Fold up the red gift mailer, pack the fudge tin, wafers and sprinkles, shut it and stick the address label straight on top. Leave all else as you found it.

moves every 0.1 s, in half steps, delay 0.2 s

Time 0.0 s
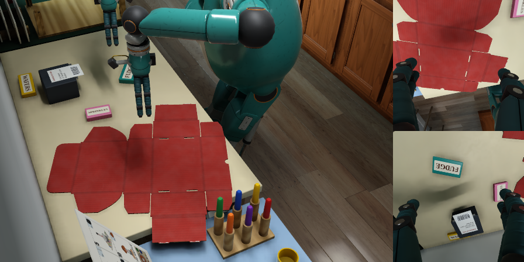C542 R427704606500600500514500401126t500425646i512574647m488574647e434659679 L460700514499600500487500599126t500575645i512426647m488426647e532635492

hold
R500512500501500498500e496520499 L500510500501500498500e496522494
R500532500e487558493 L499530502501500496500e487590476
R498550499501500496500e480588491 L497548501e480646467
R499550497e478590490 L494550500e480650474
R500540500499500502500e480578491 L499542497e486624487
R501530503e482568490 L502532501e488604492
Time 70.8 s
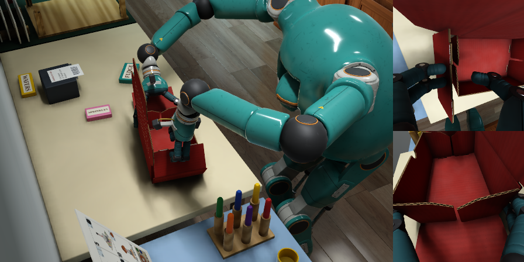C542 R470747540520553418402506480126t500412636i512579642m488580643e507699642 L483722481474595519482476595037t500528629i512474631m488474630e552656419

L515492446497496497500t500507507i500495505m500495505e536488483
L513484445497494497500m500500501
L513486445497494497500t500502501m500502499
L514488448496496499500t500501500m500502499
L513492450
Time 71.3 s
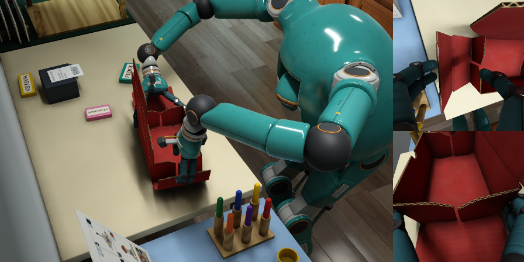C542 R470747540520553418402506480126t500412636i512579642m488580643e507699642 L487723466475595517479478595066t500542642i512459642m488457643e562655413

L511496455498498499500t500499500
L508498458
L505498474
hold
hold
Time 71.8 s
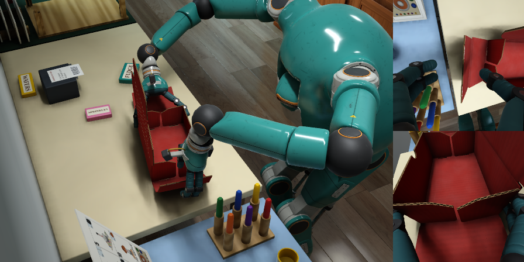C542 R470747540520553418402506480126t500412636i512579642m488580643e507699642 L490721452475596515476480595066t500542642i512459643m488459642e570655410

hold
L514512473
L527524448500498500500
L524538455
Ri500489504m500482506 L514550479500498500500
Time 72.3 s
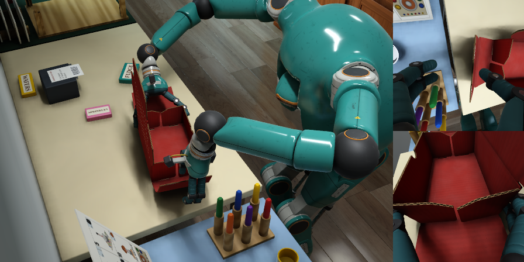C542 R470747540520553418402506480126t500412636i512579642m488580643e507699642 L492722447476596514476480595066t500542642i512459643m488459642e573655409

L502554505
L493544527e475506506
L489522545
L485498556t500499498i500501499
L483486562t500496500i500503500m500503500
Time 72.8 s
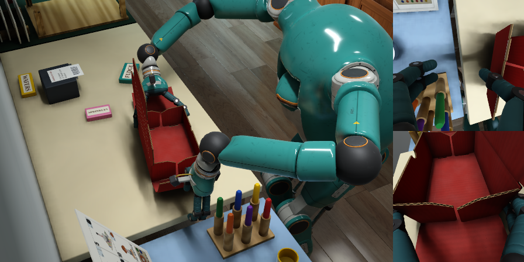C542 R470747540520553418402506480126t500412636i512579642m488580643e507699642 L494734447476596514475480595066t500542642i512459643m488459642e574658408

L483482562t500491499i500507499m500508499
L483480560t500483497i500513498m500514498
L483478560498500499500t500483495i500514497m500514497
L483478560496500499500t500481493i500515496m500515496
L483482560496500499500t500489495e453486532
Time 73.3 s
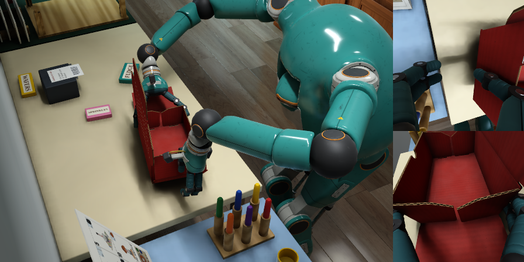C542 R470747540520553418402506480126t500412636i512579642m488580643e507699642 L489730463475596514475480595044t500529640i512468641m488469641e564658412

L484490558t500495497i500505498m500505498
L487498557498500499500t500502500i500500499m500500499
L486508552500500500500t500527502i500483500m500483500
Rt500511506i500491504m500487505 L488516547504500501500t500533502
Rt500504502i500497501m500496502 L491524539t500531500
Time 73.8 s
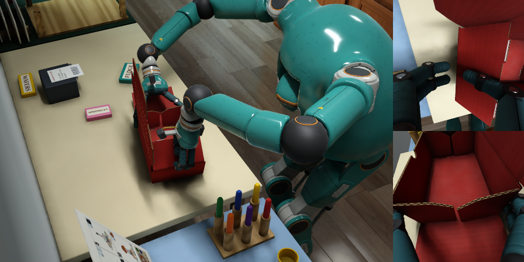C542 R470747540520553418402506480126t500412636i512579642m488580643e507699642 L485727478476596512475482595019t500515634i512479638m488480638e551656420

Rt500499500i500501500m500501500 L493528532504500501500t500521499
Rt500498499i500502499m500502499 L494532523i500498500
Rt500498498i500502498m500502498 L496534518498500499500t500497499i500502497m500501497
L498534512496500501500t500489499i500502497
L497534508494500500500t500487499m500501498
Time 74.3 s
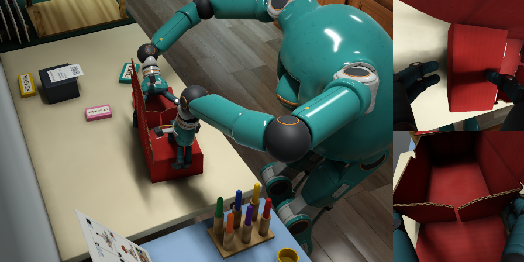C542 R470747540520553418402506480126t500408635i512582641m488583642e507699642 L483734489476596514475480595072t500552635i512463638m488463638e544660424

R500500500500500500500 L499532504491500497500t500488498e478508520
Ri500498501 L497528501491500497500t500491500e481504519
Ri500497502 L497518501494500500500e487502514
Rt500502501 Lt500497500
Ri500496502 L500500500498500499500t500498500
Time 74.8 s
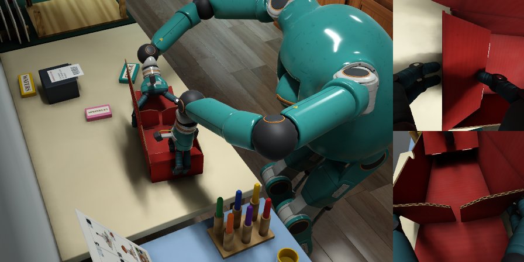C542 R470747540520553418402506480126t500407633i512585638m488584640e507699642 L482743490477597508475486596054t500535633i512465635m488465635e538663429

Lt500499500
Rt500502502i500495503m500499501
Rt500498499i500503499m500501500 L501502498t500500501i500504495m500504495
Rt500501501i500502500m500498501 L501512498496500499500t500501500i500505495m500505495
Rt500504503i500498501m500495502 L503522499494500498500
